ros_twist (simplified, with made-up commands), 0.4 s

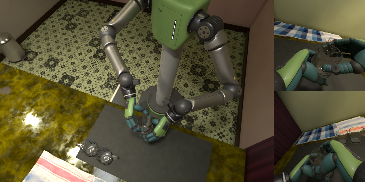R 583 304 136, -18 82 -54, 97 22 0, 58, tips 15 9 124, 21 81 125, 4 83 125, -13 82 122, -27 79 110. L 588 305 64, 44 -65 -62, -83 -56 0, 68, tips 15 3 125, 21 -81 125, 4 -80 126, -12 -76 122, -27 -78 109. Camera 780 501 877, -34 -41 -85, -73 69 -4

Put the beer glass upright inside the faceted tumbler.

right_twist: {linear: {x: 0.000, y: 0.000, z: -0.017}, angular: {x: 0.00, y: 0.00, z: 0.00}}
right_gripper: {position: 0.042}
right_thumb: {thumb_x: 0.000, thumb_y: 0.000, thumb_z: 0.000}
right_index: {index_x: 0.000, index_y: 0.000, index_z: 0.000}
right_middle: {middle_x: 0.000, middle_y: 0.000, middle_z: 0.000}
right_ring: {ring_x: 0.000, ring_y: 0.000, ring_z: 0.000}
right_little: {little_x: 0.000, little_y: 0.000, little_z: 0.000}
left_twist: {linear: {x: 0.000, y: 0.000, z: 0.000}, angular: {x: 0.00, y: 0.00, z: 0.00}}
left_gripper: {position: 0.053}
left_thumb: {thumb_x: 0.000, thumb_y: 0.000, thumb_z: 0.000}
left_index: {index_x: 0.000, index_y: 0.000, index_z: 0.000}
left_middle: {middle_x: 0.000, middle_y: 0.000, middle_z: 0.000}
left_ring: {ring_x: 0.000, ring_y: 0.000, ring_z: 0.000}
left_little: {little_x: 0.000, little_y: 0.000, little_z: 0.000}
